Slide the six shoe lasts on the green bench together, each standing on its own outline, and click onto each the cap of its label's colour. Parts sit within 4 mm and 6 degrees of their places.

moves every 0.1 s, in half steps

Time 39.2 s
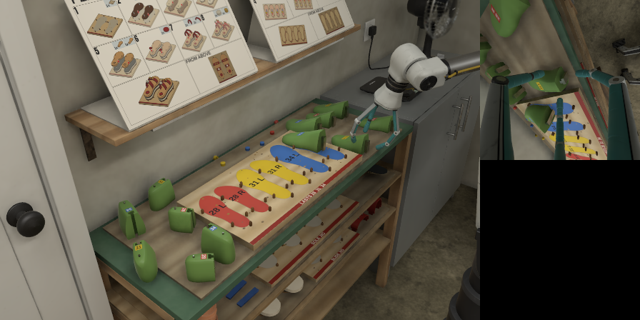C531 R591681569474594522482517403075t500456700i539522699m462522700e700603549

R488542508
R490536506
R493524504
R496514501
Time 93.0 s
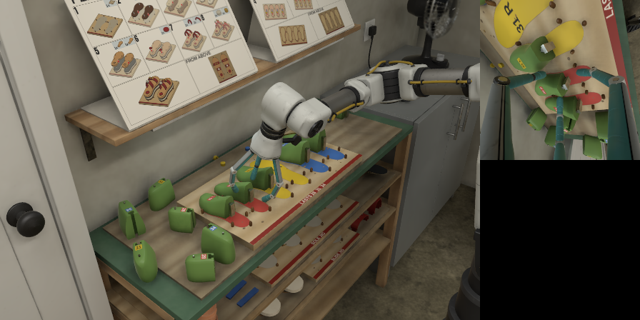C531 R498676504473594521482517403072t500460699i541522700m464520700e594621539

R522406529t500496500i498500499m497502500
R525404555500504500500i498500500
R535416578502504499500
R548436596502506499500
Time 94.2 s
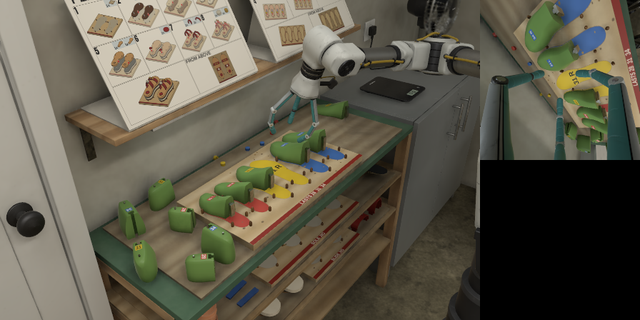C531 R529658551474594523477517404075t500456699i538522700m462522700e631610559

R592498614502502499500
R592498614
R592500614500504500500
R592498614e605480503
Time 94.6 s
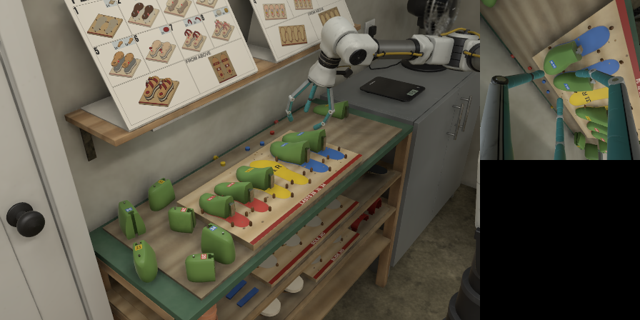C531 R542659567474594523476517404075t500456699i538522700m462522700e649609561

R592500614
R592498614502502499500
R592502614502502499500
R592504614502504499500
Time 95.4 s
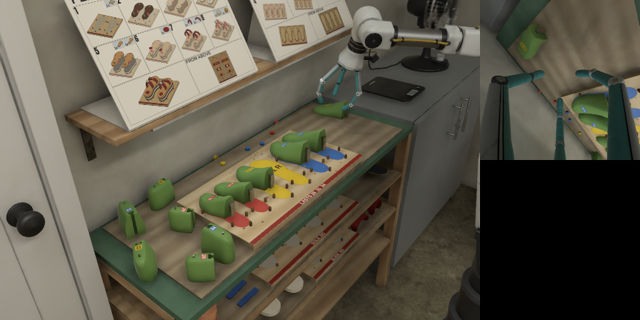C531 R572663607475594523473516405075t500456699i538522700m462522700e675605559

R586536608
R585538606503502500500e528498492
R577538597502502499500e519498494
R564538582
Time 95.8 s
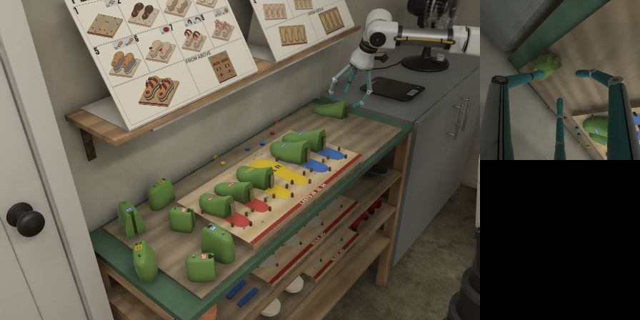C531 R585670624475594523472516405075t500456699i538522700m462522700e681605558

R545530562502502499500
R527526538
R513514518
hold
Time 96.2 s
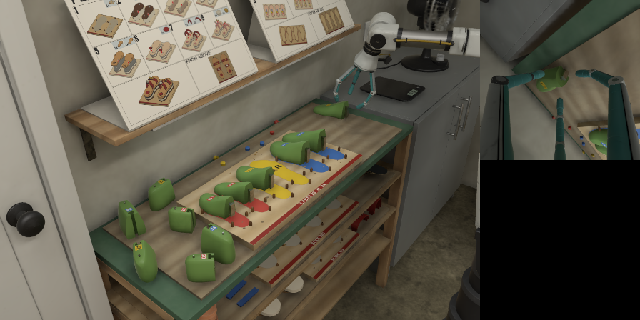C531 R590674631476594524472517405075t500456699i538522700m462522700e681606558

R500500500
hold
hold
hold
R497502497
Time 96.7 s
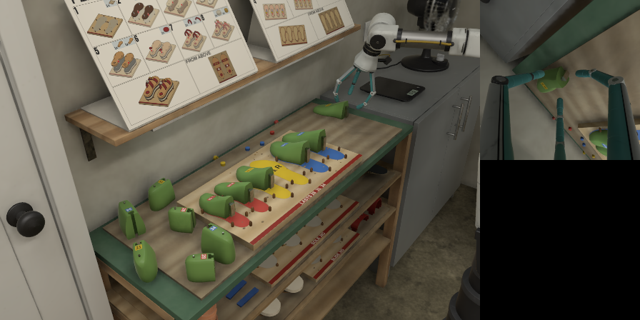C531 R590674631476594524472517406075t500456699i538522700m462522700e681606558

R494508500
R493520504
R490532506
R487542509
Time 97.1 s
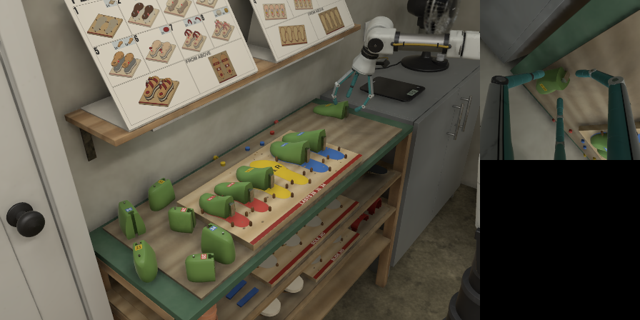C531 R588678632476594524472517406075t500456699i538522700m462522700e679607558

R486548512
R488544510
R491536508
R493524504
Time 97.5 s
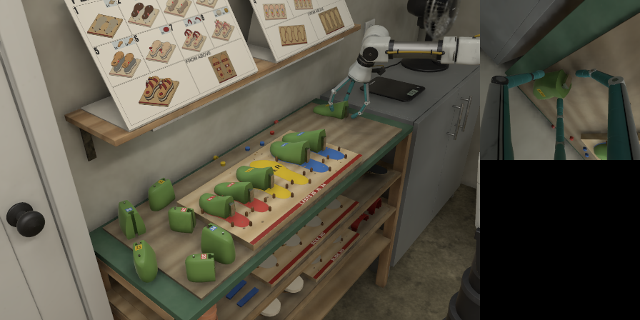C531 R586685634476594524472517406075t500456699i538522700m462522700e676610558

R497514500
R499506498
hold
Rt500503500i498498500m502499500
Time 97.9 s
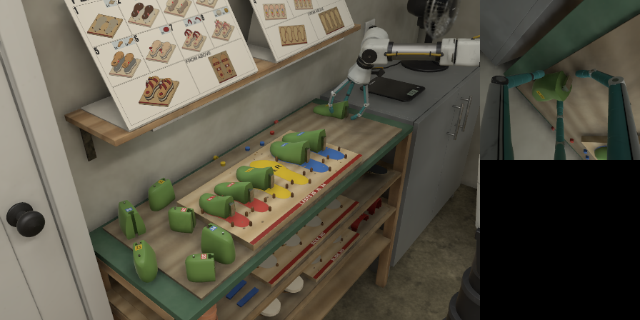C531 R586687635476594524472517406075t500456699i538522700m462522700e675611558

Rt500505500i496497500m504498500
R497500497501500502500t500505500i496497500
Rt500505500i496497500m504497500
Rt500505500i496498500m504497500
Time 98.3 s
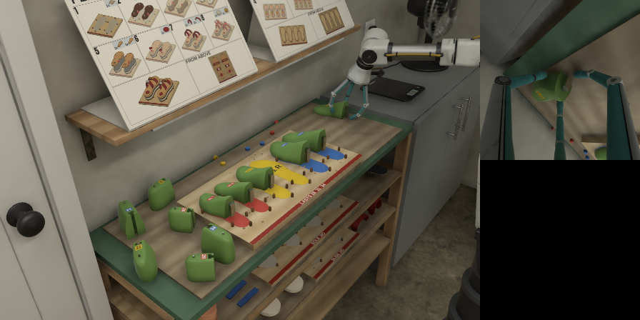C531 R586687635476594524472517406064t500462699i534519699m466519700e675611558

Rt500505500i496498500m504497500
Rt500505500i496498500m505498500
Rt500505500i496498500m501500500
Rt500499500i496498500
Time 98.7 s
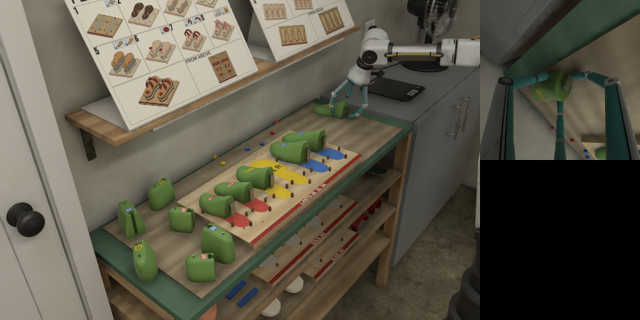C531 R586687635476594524472517406056t500467700i529517699m468519700e675611558

R500496497t500499500i496498500m499500500
Ri496498500
Ri496498500
Rt500512497i486492496m515491496
Rt500524493i472484490m530482491
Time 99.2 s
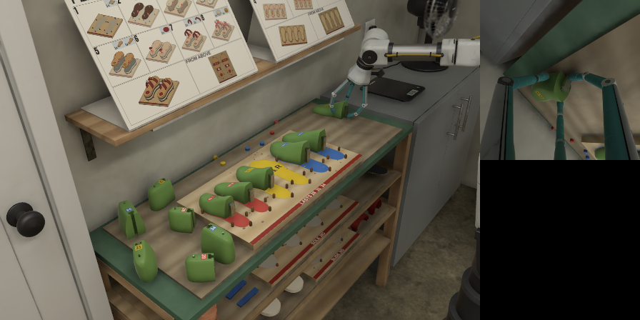C531 R586687635476594524472517406052t500467699i525514699m470518699e675611558

Rt500533489i462478483m540476484
Rt500530490i465479484
Rt500529491i466480485
Rt500528492m538475485
hold
R500492497
R500488497
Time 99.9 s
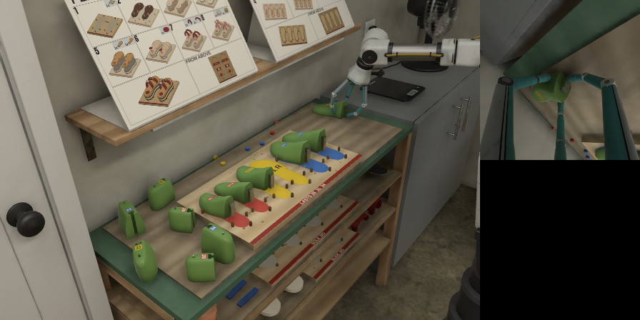C531 R586687635476594524472517406046t500471698i522513698m472518699e675611558

R500478497m537474485
R500470497
R500462497
R502462496
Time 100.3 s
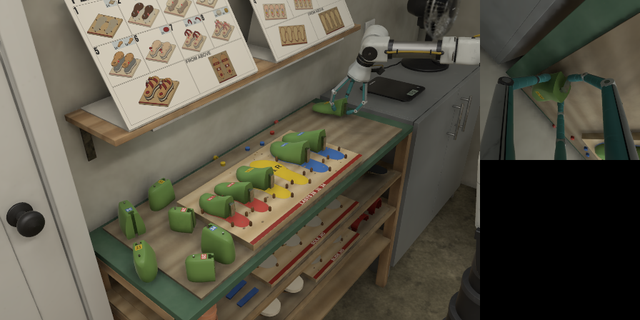C531 R586684635476594524472517406045t500471698i521513698m472518699e675610559

R502466496
R500472497i466482486m537473484
hold
hold
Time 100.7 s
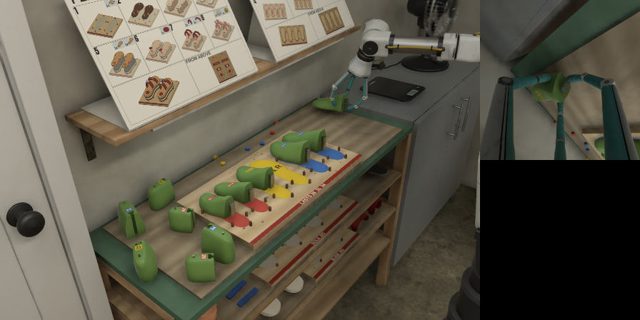C531 R586680635476594524472517406045t500471698i521513698m471518699e675609559

hold
hold
hold
R495490488
R488484476
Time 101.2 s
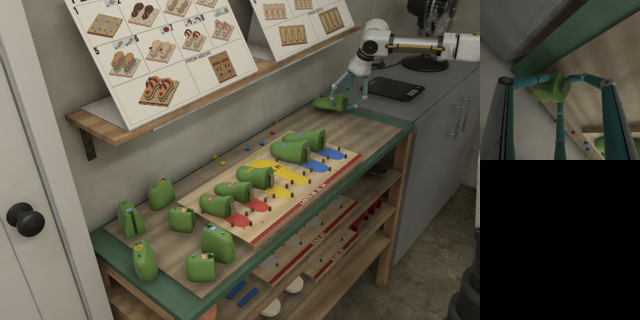C531 R586680635476594524472517406045t500471698i520513698m471517699e675609559

R474472457
R460460437
R447450416501500502500e497490503
R438442403e493488504
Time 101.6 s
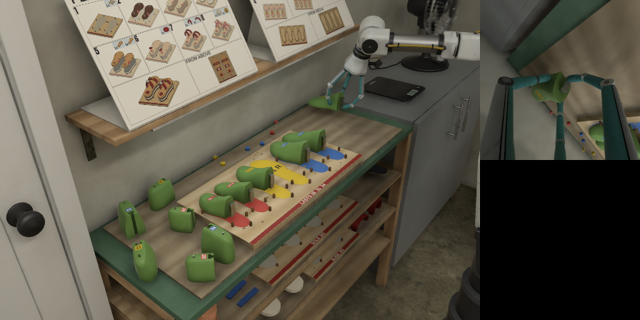C531 R580675627476594524472517406045t500471698i520513698m471517699e676608559

R432438395e488486505
R429436392
R428442391
R427450389
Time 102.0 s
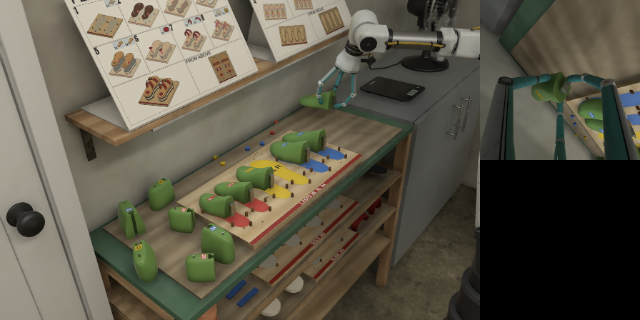C531 R570666610476594525471518406045t500471698i520513698m471517699e673606560

R424462386
R423474385
R421482383500498503500i468481486m538473483
R422488380e440508507
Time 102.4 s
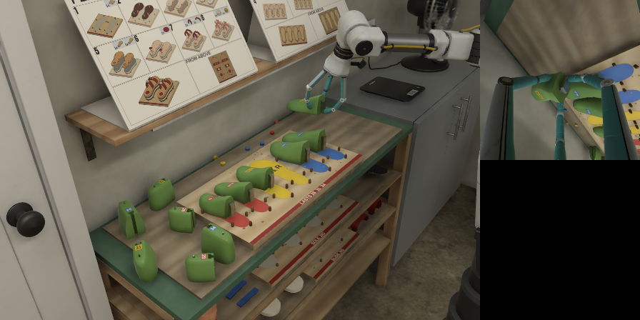C531 R556661590475594525472517406045t500471698i520513698m471517699e665607561

R422490380
R422492380
R420494382
R422494380
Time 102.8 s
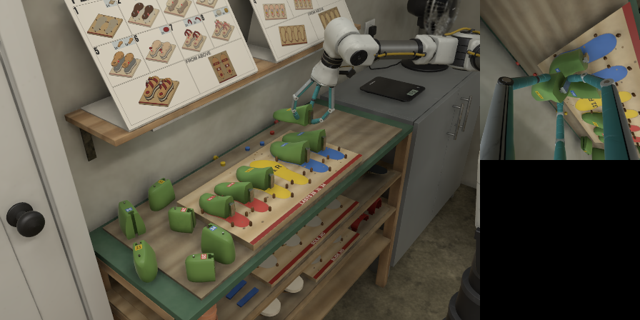C531 R543660571474594525472517406045t500471698i521513698m471517699e653609562

R422494380
R422494380
R427502383e407510487
R435516387
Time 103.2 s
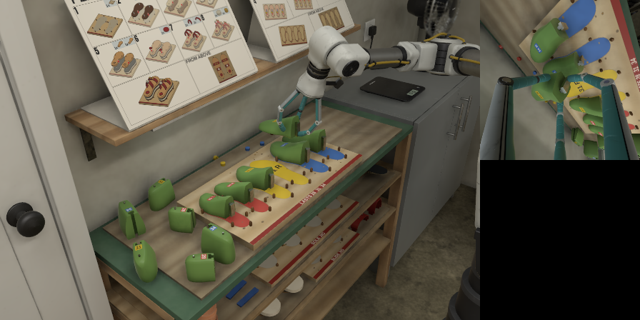C531 R532660555475594525472517406045t500471698i521513698m471517699e637611560

R447538395
R462556406501500504500
R476568423i468482487m538472483
R486566441
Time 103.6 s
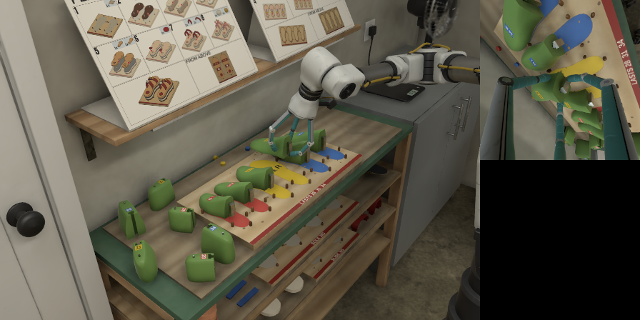C531 R525670538474593525472517406045t500471698i520513698m471517699e627616557

R493552461
R497534479501498502500
R498516491
hold
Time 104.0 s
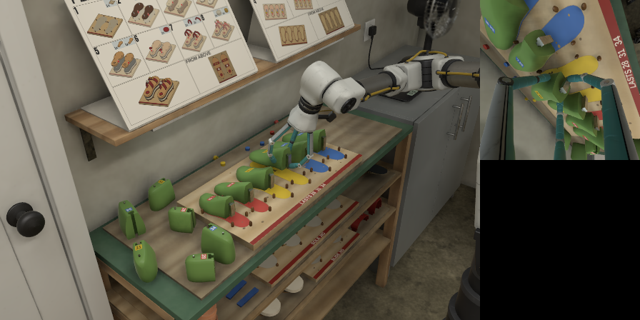C531 R524676535473593525472517405045t500471698i520513698m471517699e626621555

R500500497
Rt499528492i470482487m539473482
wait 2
R502498496
R503502497
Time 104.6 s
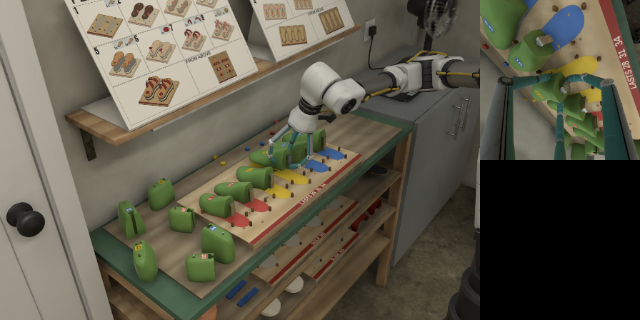C531 R524676535473593525472517405045t500470698i520512698m471517699e626621555

R503510497502498499500
R503518497
R503522497
R502522496
